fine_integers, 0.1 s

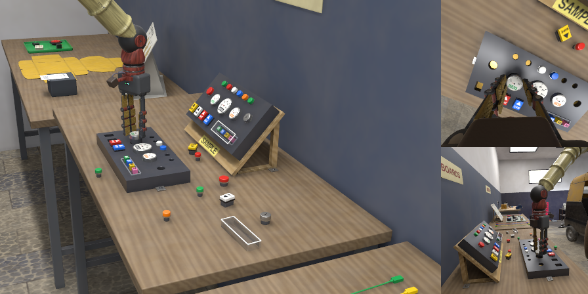R 673 -21 937, 0 0 -100, 15 -99 0, 40. Camera -248 -1361 1545, 64 67 -38, 73 -68 2
67256,-2078,93726,-31316,-2313,15,3961

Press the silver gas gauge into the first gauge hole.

67206,-1992,92908,-31322,-2313,2,3085
